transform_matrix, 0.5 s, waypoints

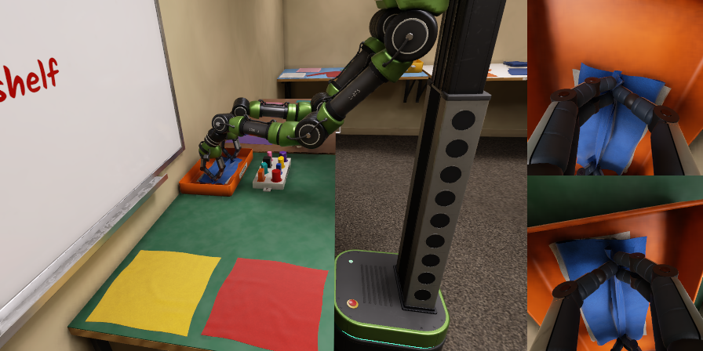R 722 -109 32, -1 0 -100, -100 5 1, 0, tips 0 -6 144, 12 7 146, -12 7 145. L 734 86 29, -1 0 -100, 100 7 -1, 0, tips 0 6 143, 12 -7 145, -12 -8 145. Base. Camera 263 1164 614, 21 -86 -46, -98 -21 -6
right matrix: -0.052 -0.999 -0.007 0.722 -0.999 0.052 0.002 -0.109 -0.002 0.007 -1.000 0.032; gripper: 0.000; thumb: 0.000 -0.006 0.144; index: 0.012 0.007 0.146; middle: -0.012 0.007 0.145
left matrix: -0.071 0.997 -0.006 0.734 0.997 0.071 0.005 0.086 0.005 -0.005 -1.000 0.029; gripper: 0.000; thumb: 0.000 0.006 0.143; index: 0.012 -0.007 0.145; middle: -0.012 -0.008 0.145
base: 0.000 0.000 0.000

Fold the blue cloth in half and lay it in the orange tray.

right matrix: -0.052 -0.999 -0.004 0.721 -0.999 0.052 0.002 -0.109 -0.002 0.005 -1.000 0.036; gripper: 0.014; thumb: 0.000 -0.016 0.146; index: 0.012 0.016 0.147; middle: -0.012 0.015 0.146
left matrix: -0.071 0.997 -0.005 0.732 0.997 0.071 0.004 0.086 0.005 -0.005 -1.000 0.033; gripper: 0.014; thumb: 0.000 0.017 0.146; index: 0.012 -0.015 0.147; middle: -0.012 -0.015 0.146
